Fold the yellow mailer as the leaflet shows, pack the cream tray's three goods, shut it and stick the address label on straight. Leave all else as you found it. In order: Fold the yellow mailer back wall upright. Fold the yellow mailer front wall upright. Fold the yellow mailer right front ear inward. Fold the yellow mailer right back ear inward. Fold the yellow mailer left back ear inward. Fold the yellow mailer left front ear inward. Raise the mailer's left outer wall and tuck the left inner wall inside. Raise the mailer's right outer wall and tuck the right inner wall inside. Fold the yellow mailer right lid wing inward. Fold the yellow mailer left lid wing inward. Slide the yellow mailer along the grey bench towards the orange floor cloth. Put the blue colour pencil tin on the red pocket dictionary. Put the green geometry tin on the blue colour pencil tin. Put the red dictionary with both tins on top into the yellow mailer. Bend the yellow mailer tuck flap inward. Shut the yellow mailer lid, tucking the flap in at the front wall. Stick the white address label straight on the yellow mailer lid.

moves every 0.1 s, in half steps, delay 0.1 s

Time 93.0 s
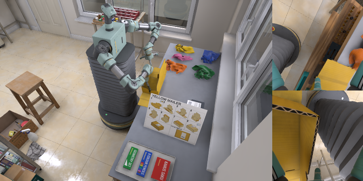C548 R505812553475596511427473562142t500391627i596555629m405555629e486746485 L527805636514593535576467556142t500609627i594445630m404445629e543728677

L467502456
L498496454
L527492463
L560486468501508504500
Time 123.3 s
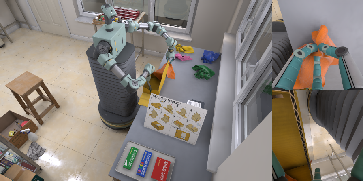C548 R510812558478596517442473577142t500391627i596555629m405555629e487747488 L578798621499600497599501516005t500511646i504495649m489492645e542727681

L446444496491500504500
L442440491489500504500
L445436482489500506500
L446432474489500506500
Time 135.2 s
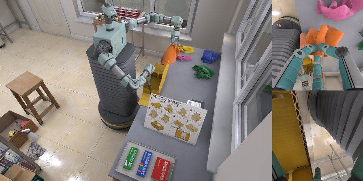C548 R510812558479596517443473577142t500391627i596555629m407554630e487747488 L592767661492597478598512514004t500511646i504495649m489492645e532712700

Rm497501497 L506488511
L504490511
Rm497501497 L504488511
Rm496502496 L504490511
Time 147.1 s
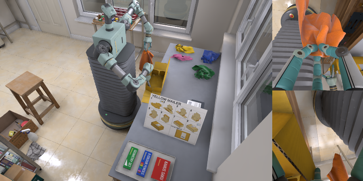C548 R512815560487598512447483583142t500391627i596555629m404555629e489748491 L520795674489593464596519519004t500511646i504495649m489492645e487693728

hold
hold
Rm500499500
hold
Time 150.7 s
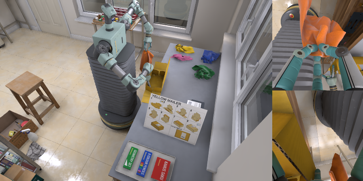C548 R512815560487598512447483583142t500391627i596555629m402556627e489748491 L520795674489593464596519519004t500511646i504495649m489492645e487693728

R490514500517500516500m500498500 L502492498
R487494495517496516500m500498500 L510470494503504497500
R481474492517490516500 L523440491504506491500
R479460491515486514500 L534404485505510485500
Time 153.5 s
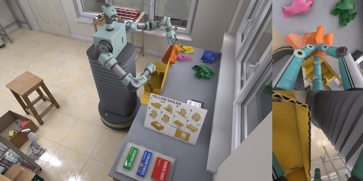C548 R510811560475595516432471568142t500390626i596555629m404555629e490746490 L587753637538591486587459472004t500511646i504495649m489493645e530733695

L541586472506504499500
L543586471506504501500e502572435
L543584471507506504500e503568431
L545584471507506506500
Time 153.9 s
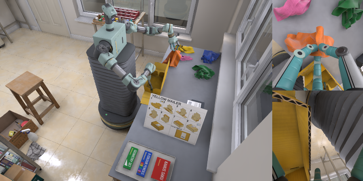C548 R510811560475595516432471568142t500390627i596555629m404555629e490746490 L594767633538592487586460468004t500511646i504495649m489493645e531744687

Rt500504502 L545584471505506505500
L545584473505504505500
L543582473503504505500
L540580476503504503500
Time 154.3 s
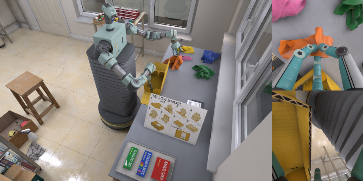C548 R510811560475595516432471568142t500391627i596555629m404555629e490746490 L602780629534593489587464465004t500511646i504495649m489493645e531753677

L538576478
L533574479502502500500
L533572479
L531572478
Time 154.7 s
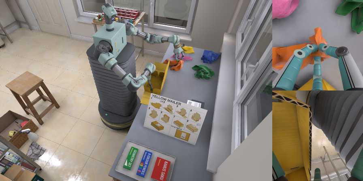C548 R510811560475595516432471568142t500391627i596555629m404555629e490746490 L608793626532594489587466463004t500511646i504495649m489493645e532757669

L533570481e502516451
Rt500503502 L529566482
L524556485
L515538489
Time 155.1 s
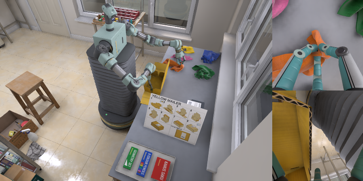C548 R510811560475595516432471568142t500391627i596555629m404555629e490746490 L613804623532594489587466463004t500511646i504495649m489493645e532760662

hold
hold
hold
hold
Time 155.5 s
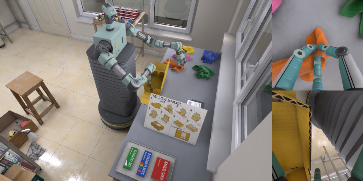C548 R510811560475595516432471568142t500391627i596555629m404555629e490746490 L615808622532594489586466463004t500511646i504495649m489493645e533760659

L498496498
hold
Rt500504503 L498494498
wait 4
L498504498t500483490i473518476m521513485
L498510498t500520506i507498501m486492506
Lt500565502i550473503m445469503
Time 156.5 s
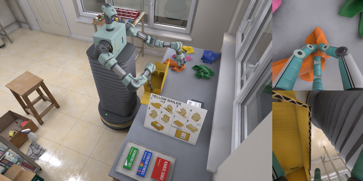C548 R510811560475595516432471568142t500390627i596555629m404555629e490746490 L615808622532594489586466463005t500511647i504495649m489493645e533760659

Lt500573497i575458492m438464498
Rt500505503 Lt500558490i568461490m444467490
Lm470482488
L498500498t500511495i515492492m487492493
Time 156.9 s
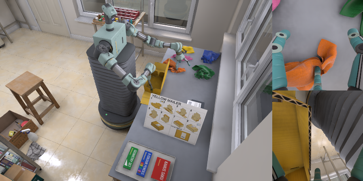C548 R510811560475595516432471568142t500391627i596555629m404555629e490746490 L615809622532594489586466463142t500584645i571458646m428458645e532760659

Lt500505497
L494478501m499500499
L487448501t500503499
L483420502t500500499
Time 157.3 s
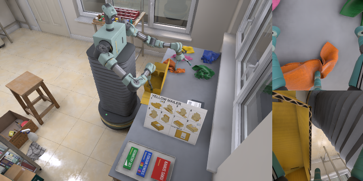C548 R510811560475595516432471568142t500391627i596555629m404555629e490746490 L615808622532594489586466463142t500592641i580454641m421454641e532760659

L481406504t500499500
Rt500505504 L470404508499494504500t500499500
L458406513498482508500
L445416519495470513500
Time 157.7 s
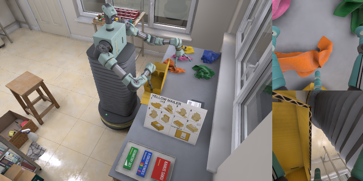C548 R510811560475595516432471568142t500391627i596555629m404555629e490746490 L611795623532594490587466464142t500592641i580454640m420454640e533758663

L438426523494462517500e506480528
L440440522494462519500
L449452519494466517500
Rt500506504 L465468511497478512500
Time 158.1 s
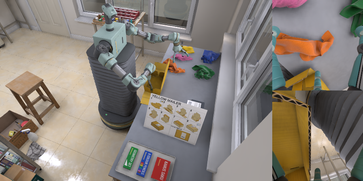C548 R510811560475595516432471568142t500390627i596555629m404555629e490746490 L602784627526596492595473482142t500592641i580454640m420454640e534755668

L480482506
hold
hold
Rt500506504
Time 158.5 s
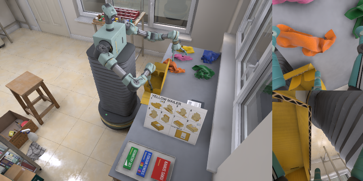C548 R510811560475595516432471568142t500391627i596555629m404555629e490746490 L599781628523597493597476490142t500592641i580454640m420454640e534752671

hold
L499498496502498500500
L501508484511492498500
L505520466519486496500
L509532449530480492500
L512538437537476490500
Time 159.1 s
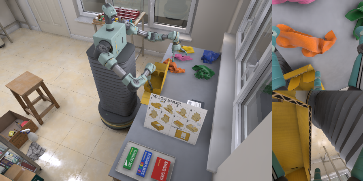C548 R510811560475595516432471568142t500391627i596555629m404555629e490746490 L600783627523597497597476492142t500592641i580454640m420454640e535752669

L513544431541476489500
Rt500507505 L513554429541476491500
L511568441530482492500
L507580457
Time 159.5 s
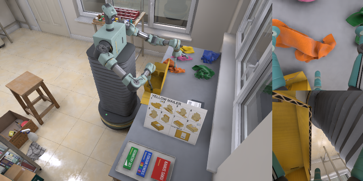C548 R510811560475595516432471568142t500391627i596555629m404555629e490746490 L602790618526594520596473499142t500592641i580454640m420454640e539754654

L503586470
L500582480
L505560495
L514532509
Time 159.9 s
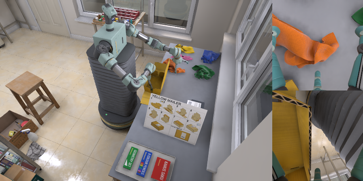C548 R510811560475595516432471568142t500391627i596555629m404555629e490746490 L603803613527592528596472501142t500592641i580454640m420454640e538756645

L524510530
L533500544
L538496551
L539496554
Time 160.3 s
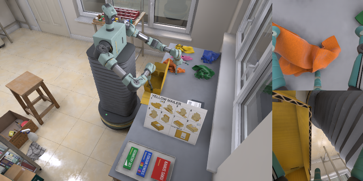C548 R510811560475595516432471568142t500391627i596555629m404555629e490746490 L607807616527592528596471501142t500592641i580454640m420454640e538756646

L539496556
L539498554
L537498553
L535498547
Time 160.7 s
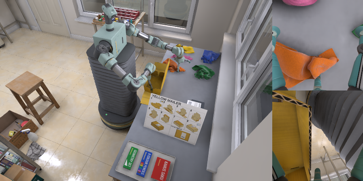C548 R510811560475595516432471568142t500391627i596555629m404555629e490746490 L613807624527592528596472501142t500592641i580454640m420454640e540753649

L520482529
L506460510
L494432490
L485412482
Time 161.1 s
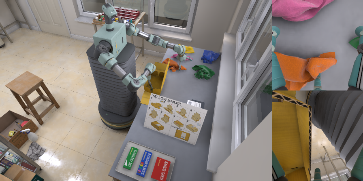C548 R510811560475595516432471568142t500391627i596555629m404555629e490746490 L617806630527592528596471501142t500592641i580454640m420454640e542750651

L469412491495496503500
L451424508488492508500
L430446530477484511500
Rt500508505 L412466546468480515500
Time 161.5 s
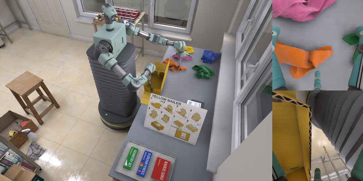C548 R510811560475595516432471568142t500391627i596555629m404555629e490746490 L614793629526593526596472503142t500592641i580454640m420454640e542748654

L400478554463476519500
L394484555461476520500
L382490554461474520500e442502624
L370498551465472521500e429500628
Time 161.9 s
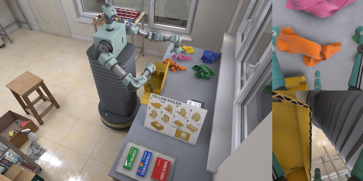C548 R510811560475595516432471568142t500391627i596555629m404555629e490746490 L600789636516598511597482518142t500592641i580454640m420454640e536750670

L360510549469472518500e419502626
L357518544476472515500e411500618
L356526540481472514500e404500610
L356530538483474513500e400494603
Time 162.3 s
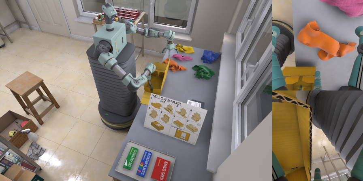C548 R510811560475595516432471568142t500391627i596555629m404555629e490746490 L580790643508600496594494534142t500592641i580454640m420454640e524750690

L357532536485474511500e397488598
L359532535487474512500e394486589
Rt500507506 L370534525488476510500e398492572
L381538511488478508500e403506552
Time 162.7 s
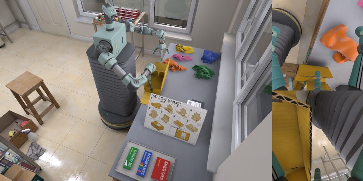C548 R510811559475595516432471568142t500391627i596555629m404555629e490746490 L558795649503599488588503547142t500592641i580454640m420454640e508749706

L394550487487480505500e407532525
L403564464485480503500
Rt500508506 L410578443484480500500
L415584430484480499500
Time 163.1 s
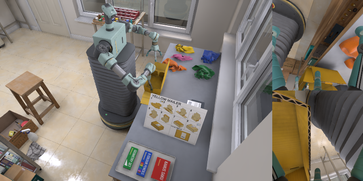C548 R510811560474595516432471568142t500390627i596555629m404555629e489746490 L540803649502598481582509557142t500592641i580454640m420454640e493752711

L428574435486482499500e409588456
Rt500509506 L444556447488486499500
L466534468
hold
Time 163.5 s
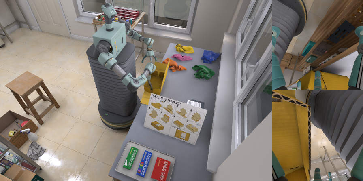C548 R510811560475595516432471568142t500390627i596555629m404555629e490746490 L529815639505596473576514564142t500592641i580454640m420454640e479765705

hold
L497500495
hold
hold
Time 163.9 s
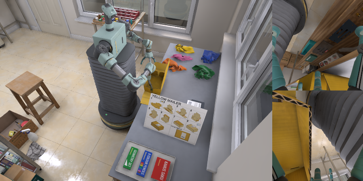C548 R510811560475595516432471568142t500391627i596555629m404555629e490746490 L527817637505596471575515565142t500592641i580454640m420454640e476768704

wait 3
L498498500
Rt500509506
hold
hold
R484524499512514521500 L495520487493488496500
R487524501512518521500 L489542477483476494500
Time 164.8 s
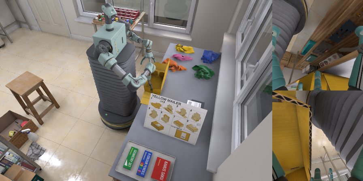C548 R510811560475595516432471568142t500391627i596555629m404555629e490746490 L527817637505596471575515565142t500592641i580454640m420454640e476768704

R489524504512522521500 L485558466477468493500e392558443
R491524504512524521500e481530504 L488558463475466491500e390558433
R491524504514524521500 L507546457477470491500e423554430
R492524507514524521500 L527532451481474492500
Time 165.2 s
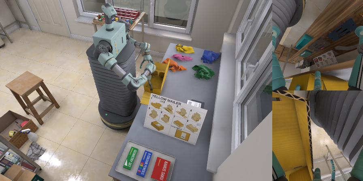C548 R511811561476596517438471573142t500391627i596555629m404555629e490746490 L526826632514591462565521573142t500592641i580454640m420454640e463775697

R496524507514526519500 L536510457487482493500
R496524507514526519500 L532486468497488497500
L522442482509498504500
Rt500508506m500500499 L514404493522506511500e616474530
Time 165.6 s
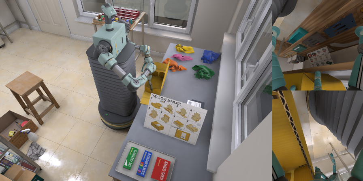C548 R513811562478596519444471578142t500391627i596555629m405556629e490747491 L531827626521588458558524578142t500592641i580454640m420454640e459781688

L515390499528514512500e649456541
Rm498499498 L516398501530520511500e656446534
Rm497500498 L524418493527532508500m500499500e651446519
Rm496500497 L533432481521540505500e646450497
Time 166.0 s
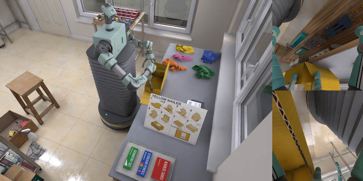C548 R514811563478596520446471579142t500391627i596555629m407555630e490747491 L533812625513594469562517577142t500592641i580454640m421455641e478776693

Rm495500497 L540442468518546504500m499499500e638456479
Rt500508507m496500497 L543446460518550504500e632458468
L546448457516550501500
L547446455516550501500m498498499
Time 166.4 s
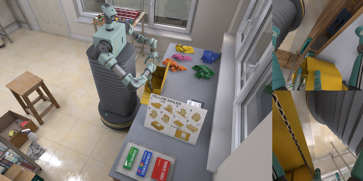C548 R513811563478596520446471579142t500390627i596555629m404555628e490747491 L539804621504597477578511561142t500592641i580454640m422455642e500769692

L546446451516550501500
L545446444516550501500m498498498
Rt500510507 L547448437516550500500
L546452430517548498500m498499499
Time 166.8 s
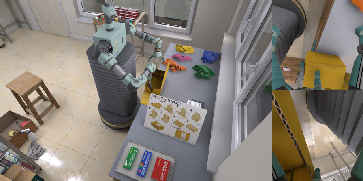C548 R513811563478595520446471579142t500390626i596555629m404555628e490747491 L546796614498599485592508539142t500592641i580454640m421454641e518762684

L536462422520536494500
Rt500510507 L522478417522524493500
L508498418526512491500e569460400
L498518424529504490500m500501500e556464402
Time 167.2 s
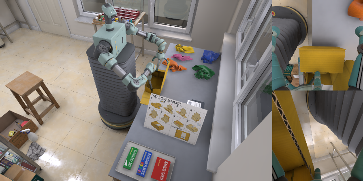C548 R513811563478596520446471579142t500391627i596555629m404555628e490747491 L552791603498600496598503521142t500592641i580454640m419453640e533754671

Rt500510507 L494540441529500488500m501501500e541474415
L494556460529500488500
L499564487533500489500
L504562511537500488500m501500500e514490454
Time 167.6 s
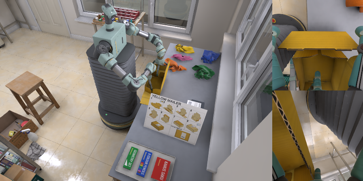C548 R513811563478596520446471579142t500391627i596555629m404555628e490747491 L551797595504599512598494520142t500592641i580454640m420454640e541750657

L507550526540492486500e519476459
L507534534538486486500e527460463
L507516541531482488500e527452479
L508502547524482493500
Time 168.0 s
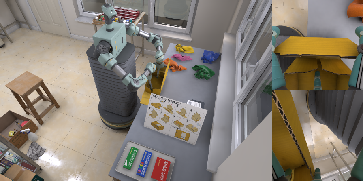C548 R513811563478596520446471579142t500391627i596555629m404555628e490747491 L553805599509594532596484521142t500592641i580454640m421454640e543747650

L509490545
L508484539509494498500
L508486528504498499500
L506492518
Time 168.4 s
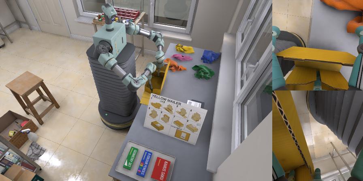C548 R513811563478596520446471579142t500391627i596555629m404555628e490747491 L554804606509591540594479526142t500592641i580454640m420453640e546741651

L504504511m502501502
Rt500510508 L501516506m504502503
L499522504m505502504
L497524503m506502503
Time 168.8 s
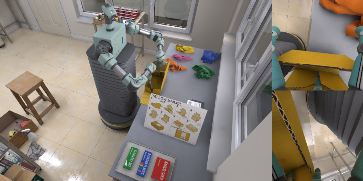C548 R513811563478596520446471579142t500391627i596555629m404555628e490747491 L555805608509591541594479526142t500592641i580454640m417454639e546740653

Rt500511508 L498518502m505501503
L496512501502502500500m505500502
Rm498499499
L496510501m505500502
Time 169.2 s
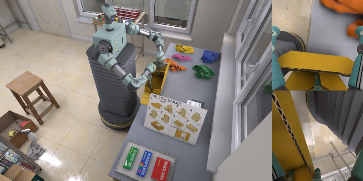C548 R513811563478596520446471579142t500390627i596555629m404555628e490747491 L555806608509591539594479527142t500592641i580454640m420455640e545742654

Rt500512508
hold
L494506499t500496503i497502503m506501504
L490492488t500488506i490506506m510505506
Rm499499500 L486472479i489506506
